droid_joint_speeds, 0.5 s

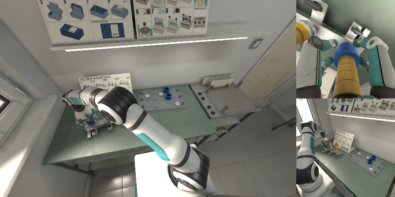R joints -51 50 69 0 61 -25, 479 522 120, 0 0 -100, 24 97 0, 66, tips 0 -41 147, 39 -13 147, 24 33 147, -24 33 147, -39 -13 147. Torso joints 713. Base. Camera 19 176 816, 65 -12 -75, -18 -98 0

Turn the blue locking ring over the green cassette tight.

[0.00, 0.00, 0.01, 0.00, -0.01, -1.97, 0.59, 0.000, 0.000, 0.000, 0.000, 0.000, 0.000, 0.000, 0.000, 0.000, 0.000, 0.000, 0.000, 0.000, 0.000, 0.000, 0.000, 0.000, 0.000, 0.000]
